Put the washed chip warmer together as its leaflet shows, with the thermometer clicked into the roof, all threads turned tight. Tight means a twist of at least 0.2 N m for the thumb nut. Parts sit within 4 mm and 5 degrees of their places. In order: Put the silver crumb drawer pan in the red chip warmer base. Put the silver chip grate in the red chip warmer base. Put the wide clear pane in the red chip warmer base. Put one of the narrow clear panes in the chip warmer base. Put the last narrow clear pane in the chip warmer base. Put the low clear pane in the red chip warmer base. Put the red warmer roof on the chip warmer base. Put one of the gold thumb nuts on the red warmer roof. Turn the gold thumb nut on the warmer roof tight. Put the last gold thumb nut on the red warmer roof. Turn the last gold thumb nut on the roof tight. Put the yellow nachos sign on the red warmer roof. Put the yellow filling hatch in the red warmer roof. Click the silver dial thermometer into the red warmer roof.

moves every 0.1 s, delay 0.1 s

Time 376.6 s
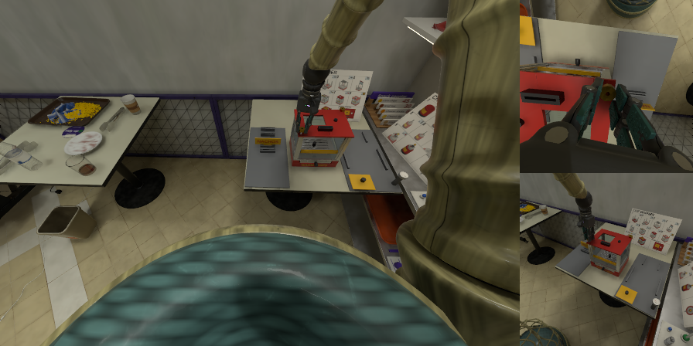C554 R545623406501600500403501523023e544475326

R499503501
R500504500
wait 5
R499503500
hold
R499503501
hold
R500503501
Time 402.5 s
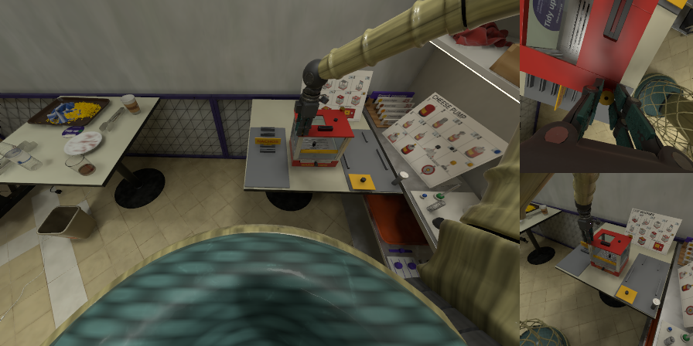C554 R544625404499600500473500404021e601492329

R498500500499556499500
R498500500500556499500
R499500500500555499500e461480498
R499500500500555499500
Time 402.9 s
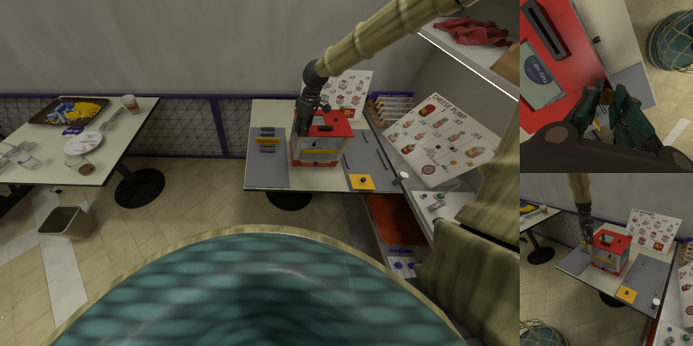C554 R544625404500600500416500446021e586484328

R499500500499556499500
R499500500499556499500
R499501500500555499500e456488498
R499501499500555499500
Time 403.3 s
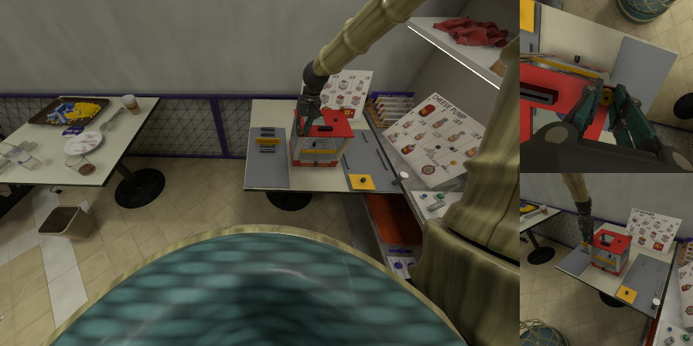C554 R544625404499600500406499535021e568478327

R499501499499555499500
R499501500499555499500
R499501500499555499500
R499501500499555499500e455500498
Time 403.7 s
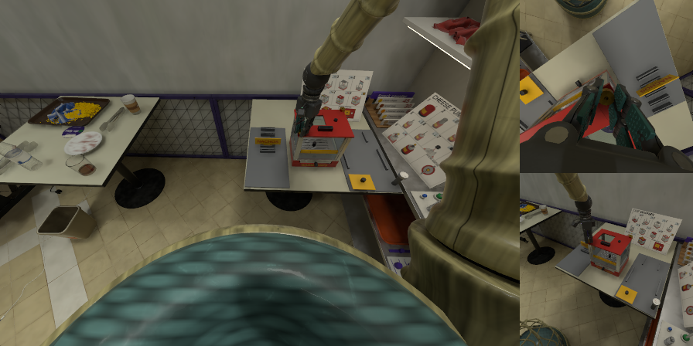C554 R544625404499600500463499593021e549475327

R499501500499555499500
R500501500499555499500
R500501500499555499500e454507498
R500501500499551499500
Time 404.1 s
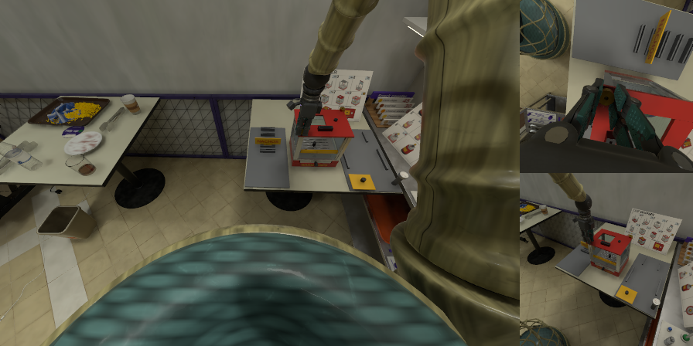C554 R544625404499600500533500594021e531477326

R500501500499532499500
R500501500500512499500
R500501500500502499500
hold
